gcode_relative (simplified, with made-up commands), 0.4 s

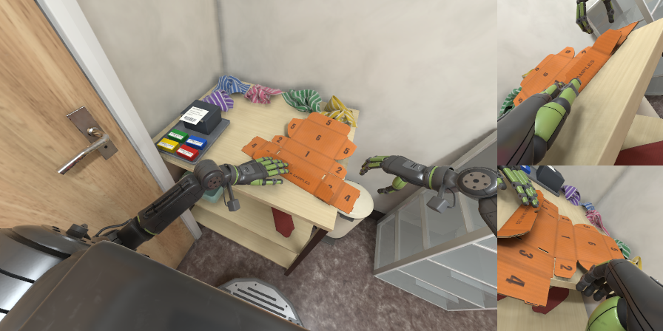R 543 -224 836, 16 22 -96, 55 79 27, 59, tips 15 10 125, 21 83 125, 4 84 125, -12 84 121, -27 87 109. L 441 106 777, 25 -21 -95, -68 66 -32, 30, tips 56 -104 74, 27 -143 97, 4 -155 100, -17 -144 98, -40 -123 85. Base. Camera 90 25 1335, 59 22 -78, 35 -94 0

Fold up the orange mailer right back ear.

T1 G91 G1 X23.3 Y-13.0 Z-28.0 A1.8 B-0.8 C-3.2 S58.7
T2 G91 G1 X0.0 Y0.0 Z0.0 A0.0 B0.0 C0.0 S15.2
T2 M100 (middle) 0.0 1.4 0.5
T2 M100 (ring) -1.1 0.9 0.8
